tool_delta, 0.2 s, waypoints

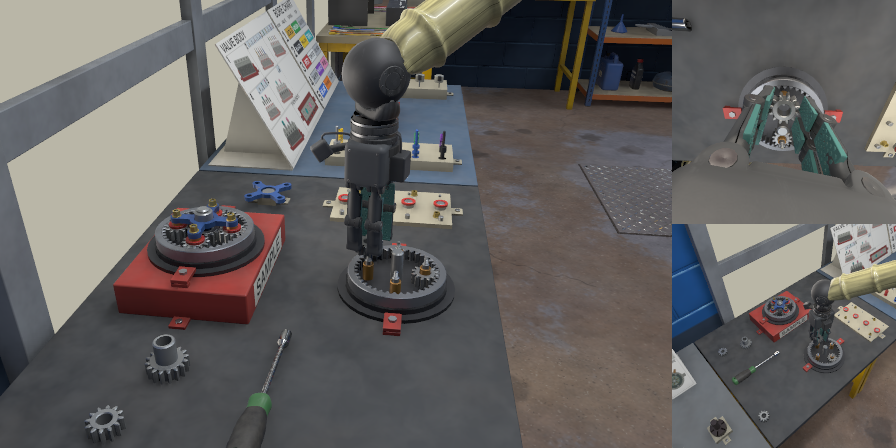R 50 418 752, -1 100 0, 38 1 92, 35. Base. Camera 509, 0 47 88, 100 0 0

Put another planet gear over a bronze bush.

R500500513500500500465
